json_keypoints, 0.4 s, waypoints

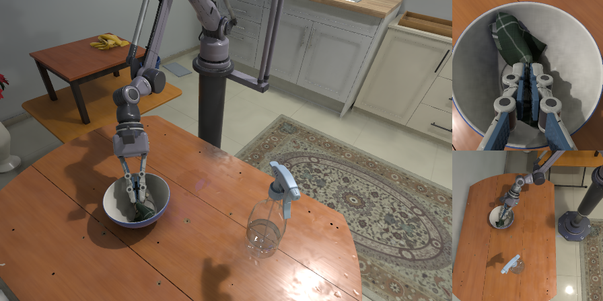R 606 256 847, 45 57 -69, 78 -62 0, 5. Camera 836 640 1377, -63 -40 -67, -60 80 8
{"arm": {"points": [551.1, 187.8, 929.7, 595.9, 263.5, 847.2, 615.2, 248.2, 847.3]}}

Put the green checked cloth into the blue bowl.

{"arm": {"points": [551.8, 187.3, 919.2, 582.7, 273.6, 836.3, 629.5, 236.4, 836.5]}}
